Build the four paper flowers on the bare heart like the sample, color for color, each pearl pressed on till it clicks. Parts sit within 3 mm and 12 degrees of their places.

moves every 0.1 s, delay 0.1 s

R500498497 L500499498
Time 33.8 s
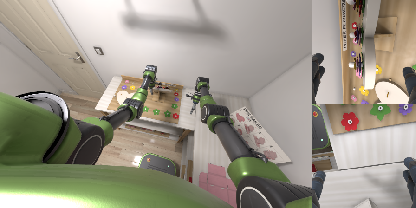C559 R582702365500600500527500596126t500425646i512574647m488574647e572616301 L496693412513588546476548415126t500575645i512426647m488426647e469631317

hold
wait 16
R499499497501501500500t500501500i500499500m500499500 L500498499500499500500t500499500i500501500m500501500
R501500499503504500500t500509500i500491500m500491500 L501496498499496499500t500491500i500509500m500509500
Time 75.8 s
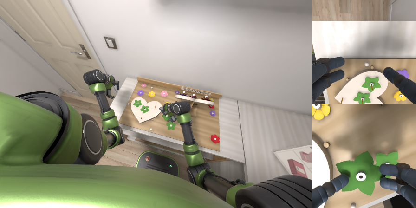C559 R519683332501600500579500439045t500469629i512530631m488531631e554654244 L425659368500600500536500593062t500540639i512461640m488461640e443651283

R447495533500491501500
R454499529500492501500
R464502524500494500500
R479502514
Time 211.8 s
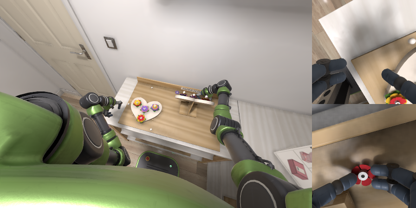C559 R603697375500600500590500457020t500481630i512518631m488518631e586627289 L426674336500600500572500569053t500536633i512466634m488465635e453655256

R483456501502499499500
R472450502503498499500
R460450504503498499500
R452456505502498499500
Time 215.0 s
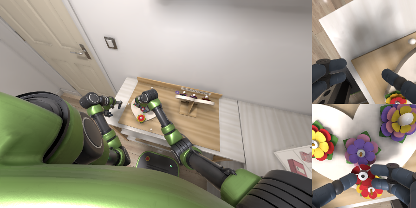C559 R477683344500600500591500458020t500481630i512518631m488518631e537645265 L427674336500600500572500569053t500536633i512466634m488465635e453655256

R510504521
R510506521
R506506511
R502506502
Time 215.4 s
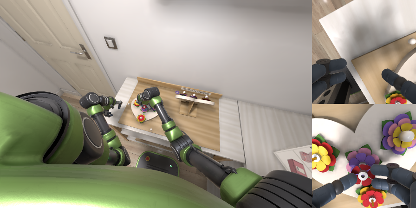C559 R480684350500600500591500458020t500481630i512518631m488518631e536643268 L427674336500600500572500569053t500536633i512466634m488465635e453655256

R500506499
R500509498
R500511499
R501509499
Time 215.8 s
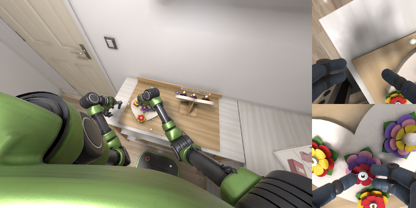C559 R480687351500600500591500458020t500481630i512518631m488518631e537643268 L427674336500600500572500569053t500536633i512466634m488465635e453655256

hold
hold
hold
R500499499 Lt500504506i500495506m500496506
R499498500t500500499i500501499m500500499
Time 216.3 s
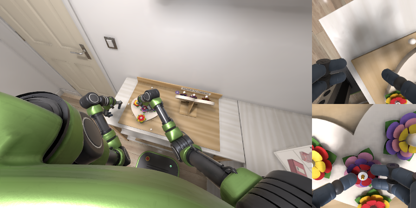C559 R480689351500600500591500458020t500481630i512518631m488518631e537643268 L427674336500600500572500569056t500537634i512464636m488464636e453655256

R499497500t500493500i500507500m500506500 Lm500497504
R499494499t500489500i500510500m500510500
R500485499i500509500m500510500
R502477498
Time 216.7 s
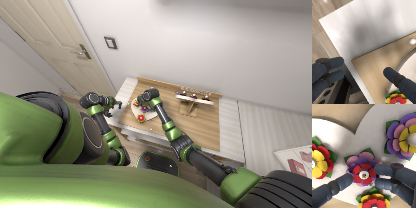C559 R479688351500600500591500458035t500473630i512525631m488525631e537643268 L427674336500600500572500569062t500540639i512461640m488461640e453655256

R513475492
R526479484 L502499500
R539486476 L513500505501502501500
R547491472 L526501512502504501500
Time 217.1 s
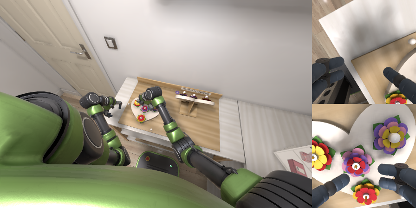C559 R486680347500600500591500458042t500470630i512528631m488529631e540646264 L428674336500600500572500569062t500540639i512461640m488461640e454655256

R551494470 L541503520503508502500
R552495470500501499500 L551504526503509502500
R552495470 L557505529504511502500
R551495470 L559505530504511502500
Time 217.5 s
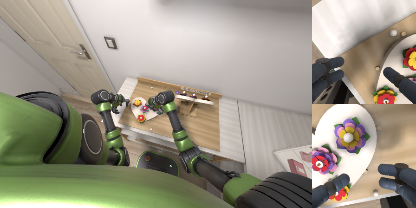C559 R502678338500600501591501458042t500470630i512529631m488529631e547650256 L441676344498600503578500563062t500540639i512461640m488461640e453655256

R551495470 L560505529504511502500
R551495470 L560505529505511502500
R551496470 L560505529505511503500
R551496470499501500500 L559505530505511503500
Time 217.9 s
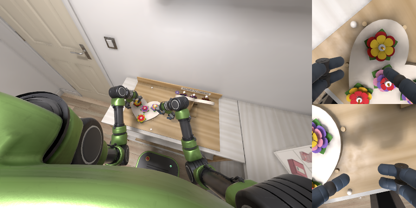C559 R520676328500600501590500457042t500470630i512529631m488529631e554654244 L462678355495600508586500551062t500540639i512461640m488461640e452655261

R551496470 L559505530505510503500
R550495471 L559505530505511503500
R544496474 L559505529505511503500
R535496479 L559505529505511504500
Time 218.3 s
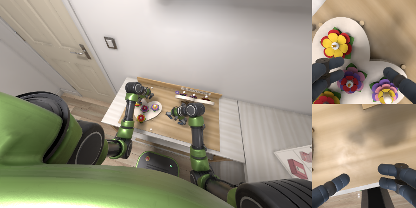C559 R540675317499600500590501457042t500470630i512529631m488529631e559655231 L485680367491599515592502538062t500540639i512461640m488461640e456654273

R522498487 L558505529505510504500
L558505530505510504500
L558505530505511504500
L559505529505511505500
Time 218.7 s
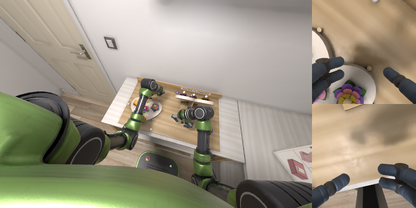C559 R545674314500600500590500457042t500470630i512529631m488529631e559655228 L503682377488597521596506528062t500540639i512461640m488461640e461652282

L559505528506511506500
L560505526507510506500
R500499498 L560505525508510506500
L559506524508510506500
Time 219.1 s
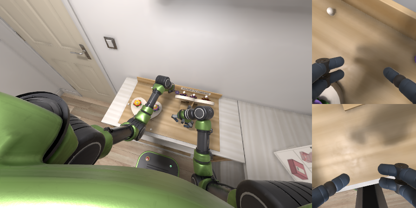C559 R545674313500600500590500457042t500470630i512529631m488529631e559655228 L524684387484594529598512516062t500540639i512461640m488461640e472646293

L550508520507509506500
L539510515505507505500
L523508508504504503500
L510503503502502501500
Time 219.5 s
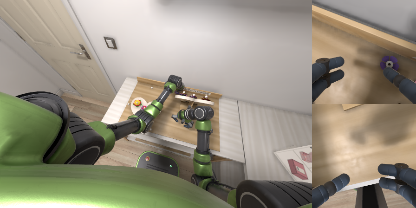C559 R545674313500600500590500457042t500470630i512529631m488529631e558655228 L541687395480591537598518507062t500540639i512461640m488461640e483638302

hold
hold
hold
hold
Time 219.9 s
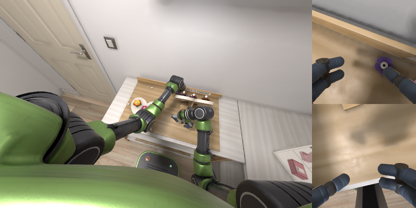C559 R545674313500600500590500457042t500470630i512529631m488529631e558655228 L542688395480590539598519506062t500540639i512461640m488461640e485637303

hold
R499500500
R498500500
hold
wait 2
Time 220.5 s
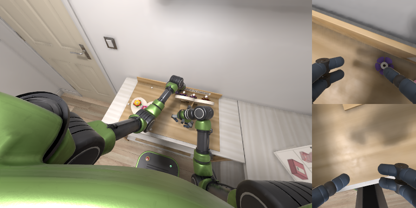C559 R545674313500600500590500457042t500470630i512529631m488529631e558655228 L542688395480590539598519506062t500540639i512461640m488461640e485637303

L498507503
L496513507
L496514507
L498510504
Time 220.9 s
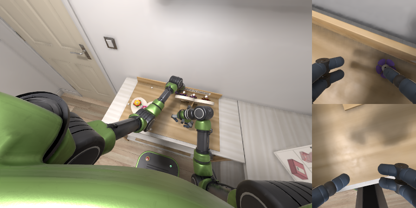C559 R545674313500600500590500457042t500470630i512529631m488529631e558655228 L541692397480590539598519507062t500540639i512461640m488461640e485636304

L500507500
L500506499
L498504497
L495502496500499500500
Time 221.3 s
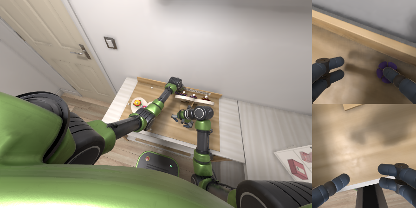C559 R545674313500600500590500457042t500470630i512529631m488529631e558655228 L541694398480590539598519506062t500539639i512461640m488461640e485636304

L489501493500498500500t500501500
L483501491500497500500
L477501487500497500500
L474501486500496500500
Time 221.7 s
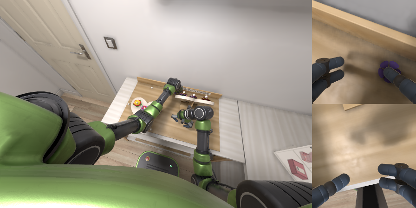C559 R545674313500600500590500457042t500470630i512529631m488529631e558655228 L538694395480590538598518509063t500540639i512461640m488461640e483638302

L473501485500496501500
L472501485500496501500
L472501484500496501500
L474500485499496501500
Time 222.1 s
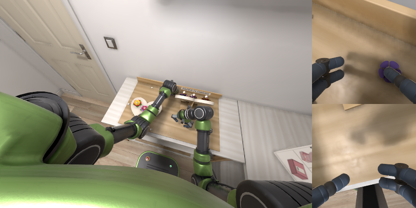C559 R545674313500600500590500457042t500470630i512529631m488529631e558655228 L528694390478590538597518514063t500541639i512461640m488461640e476645294

L481498489499497501500
L490495495
L496490498t500499500
L500485500500499500500
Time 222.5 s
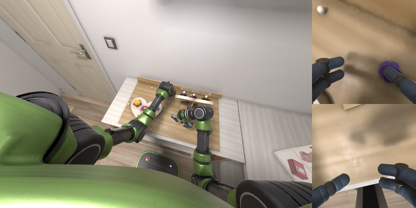C559 R545674313500600500590500457042t500470630i512529631m488529631e559655228 L523693387477590536597519516063t500541639i512461640m488461640e473647291

L502487500498498497500
L505492500495496494500
L508496502491494491500
L510498502488492490500
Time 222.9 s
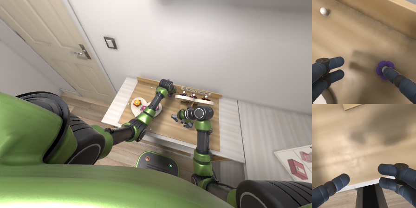C559 R545674313500600500590500457042t500470630i512529631m488529631e558655228 L525690388481593531597514519062t500540639i512461640m488461640e474645293

L511499503487490489500
L512501503487490489500
L513501503487489489500
L513501503487489489500
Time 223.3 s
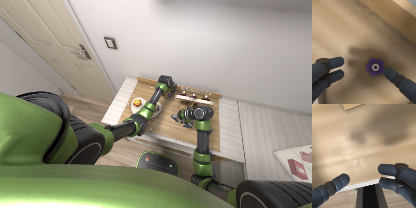C559 R545674313500600500590500457042t500470630i512529631m488529631e558655228 L529690388491599513595505530062t500540639i512461640m488461640e476641300

L511500502488490491500
L509500502491492493500
L506500501494495496500
hold
